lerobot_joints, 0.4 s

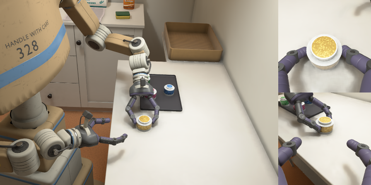R joints -15 7 -16 111 -39 -19 94, 328 -4 885, 54 78 -30, 82 -57 0, 78, tips 0 -48 146, 0 46 147. L joints 15 25 -17 92 -64 -15 114, 401 109 845, 31 -76 -57, -93 -38 0, 50, tips 0 33 145, 0 -34 146. Torso joints 540. Base. Camera 555 -658 1544, -18 79 -59, 96 26 5
{"right_j1.pos": -15.2, "right_j2.pos": 6.8, "right_j3.pos": -16.2, "right_j4.pos": 111.2, "right_j5.pos": -39.0, "right_j6.pos": -19.1, "right_j7.pos": 94.0, "right_grip.pos": 62, "right_thumb_x.pos": 0.0, "right_thumb_y.pos": -47.8, "right_thumb_z.pos": 146.4, "right_index_x.pos": 0.0, "right_index_y.pos": 46.4, "right_index_z.pos": 146.8, "left_j1.pos": 15.0, "left_j2.pos": 25.0, "left_j3.pos": -17.3, "left_j4.pos": 92.1, "left_j5.pos": -63.6, "left_j6.pos": -15.3, "left_j7.pos": 114.0, "left_grip.pos": 40, "left_thumb_x.pos": 0.0, "left_thumb_y.pos": 33.3, "left_thumb_z.pos": 145.3, "left_index_x.pos": 0.0, "left_index_y.pos": -33.6, "left_index_z.pos": 146.0, "t1.pos": 540.3, "forward.pos": 0.0, "left.pos": 0.0, "turn_left.pos": 0.0}

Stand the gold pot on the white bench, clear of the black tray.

{"right_j1.pos": -15.2, "right_j2.pos": 6.8, "right_j3.pos": -16.2, "right_j4.pos": 111.2, "right_j5.pos": -39.0, "right_j6.pos": -19.1, "right_j7.pos": 94.1, "right_grip.pos": 62, "right_thumb_x.pos": 0.0, "right_thumb_y.pos": -48.1, "right_thumb_z.pos": 146.3, "right_index_x.pos": 0.0, "right_index_y.pos": 46.7, "right_index_z.pos": 146.8, "left_j1.pos": 15.2, "left_j2.pos": 25.0, "left_j3.pos": -17.4, "left_j4.pos": 92.4, "left_j5.pos": -64.0, "left_j6.pos": -15.8, "left_j7.pos": 114.6, "left_grip.pos": 40, "left_thumb_x.pos": 0.0, "left_thumb_y.pos": 35.6, "left_thumb_z.pos": 145.3, "left_index_x.pos": 0.0, "left_index_y.pos": -35.7, "left_index_z.pos": 146.1, "t1.pos": 540.1, "forward.pos": 0.0, "left.pos": -0.2, "turn_left.pos": 0.0}
